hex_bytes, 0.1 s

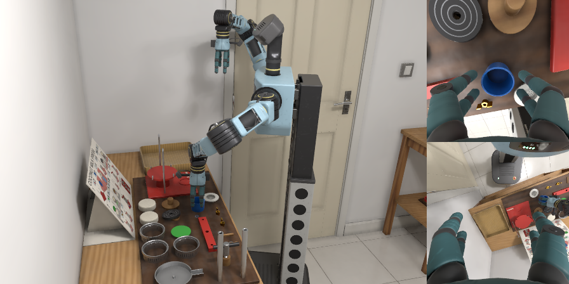R 45 429 1838, 0 100 0, -13 0 -99, 112, tips 19 -66 131, 19 66 131, -19 66 131, -19 -66 131. L -57 904 1465, 0 100 0, 4 0 100, 66, tips 19 41 131, 19 -41 131, -19 -41 131, -19 42 131. Base. Camera 967, 0 40 92, 100 -1 0

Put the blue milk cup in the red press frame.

7FC8018018008008000008008008008008008008008008008008008007FD8018218008008007F18007ED8008008008008008008008007F1800800800800
